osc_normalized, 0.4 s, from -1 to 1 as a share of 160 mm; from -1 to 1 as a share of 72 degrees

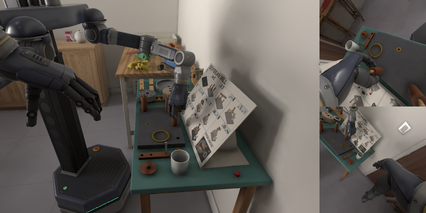R 440 -510 1094, 0 0 -100, 82 57 0, 96, tips 15 -12 123, 21 106 124, 4 106 125, -13 107 122, -28 104 102. L 582 -42 841, 3 28 -96, 11 95 28, 31, tips 16 -25 124, 25 -70 125, 6 -72 125, -10 -43 56, -22 -41 51. Base. Camera 707 -766 1301, -23 83 -51, 97 26 -1

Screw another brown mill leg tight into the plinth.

[0.000, 0.000, 0.000, 0.000, 0.000, 0.000, -1.00, 0.000, 0.000, 0.000, 0.000, 0.000, 0.000, 0.000, 0.000, 0.000, 0.000, 0.000, 0.000, 0.000, 0.000, 0.000, -0.009, -0.003, -0.001, -0.002, -0.002, 0.635, 0.34, -0.008, 0.012, 0.000, -0.006, 0.006, 0.000, 0.000, 0.016, 0.000, 0.001, 0.002, 0.020, 0.004, 0.013, 0.012, 0.000, 0.000, 0.000]
